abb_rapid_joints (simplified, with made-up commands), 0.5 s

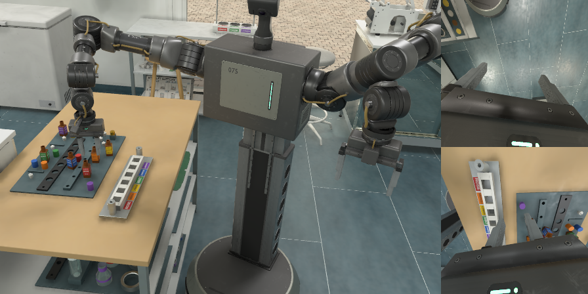R joints 122 67 -134 116 -72 5 -80, 413 -471 195, 0 1 -100, 57 -82 -1, 41. L joints -21 137 25 110 -69 39 137, 436 436 421, 0 0 -100, 0 100 0, 110. Torso joints 792. Base. Camera 1307 474 990, -77 -37 -52, -46 89 4
T_ROB_R: MoveAbsJ [121.8,66.7,-133.7,115.7,-71.8,5.3,-79.8], v10, fine, tool0;
T_ROB_R: g_MoveTo 41.3;
T_ROB_L: MoveAbsJ [-20.5,136.8,25.3,110.1,-69.3,38.9,136.6], v10, fine, tool0;
T_ROB_L: g_MoveTo 110.0;
Set_torso [792.2];
Set_base [0.0,0.0,0.0];

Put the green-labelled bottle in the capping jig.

T_ROB_R: MoveAbsJ [119.2,77.6,-133.3,92.3,-75.1,5.5,-62.5], v300, fine, tool0;
T_ROB_L: MoveAbsJ [-20.6,136.8,25.3,110.1,-69.2,38.8,136.6], v10, fine, tool0;
